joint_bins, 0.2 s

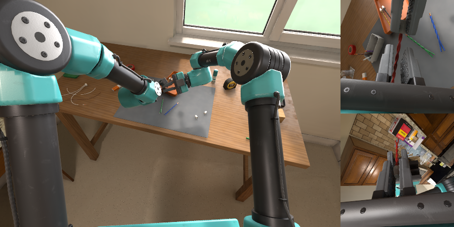R joints -4 56 72 59 76 -168, 679 -9 155, -17 96 -23, -66 -29 -70, 11. L joints -20 39 116 12 -24 94, 661 40 153, 73 -39 -56, -67 -27 -69, 16. Camera 48 -4 696, 66 -3 -75, -5 -100 0

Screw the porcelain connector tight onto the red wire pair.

128 128 128 128 128 128 0 128 128 128 128 128 128 1
